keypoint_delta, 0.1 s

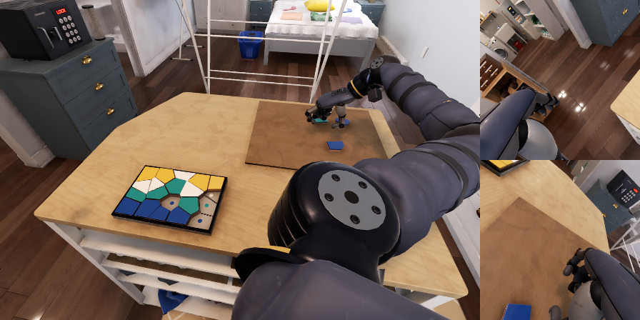R 271 435 603, -1 100 -1, -94 0 33, 31, tips 16 15 107, 16 79 107, 6 43 74, -10 40 67, -21 39 60. L -486 264 196, -1 100 0, 88 1 -48, 96, tips 15 12 123, 21 -106 124, 4 -106 125, -13 -107 122, -28 -104 102. Base. Head -61 44. Camera 496, 0 70 72, 100 0 0

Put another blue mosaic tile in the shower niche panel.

R536500527498500484506500518t500500500i500500500m500500500l501500499 L500500500500500500499500500 B500500500 E500500
